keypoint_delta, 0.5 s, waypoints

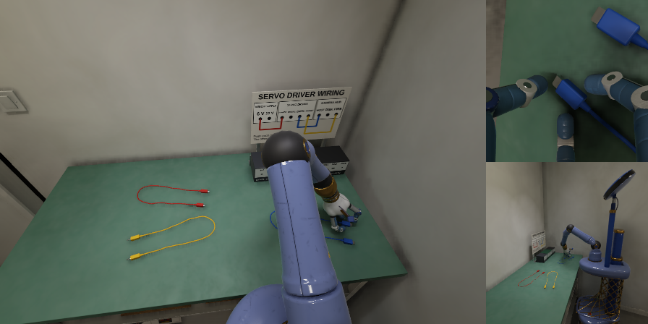R 390 732 461, 55 83 -13, -80 56 19, 42, tips 0 -29 146, 26 12 146, -25 13 146. Base. Camera 752, 0 68 73, 100 0 0

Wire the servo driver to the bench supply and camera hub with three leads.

R501504500476517506524484495t500514500i487495501m513494501 B500500500
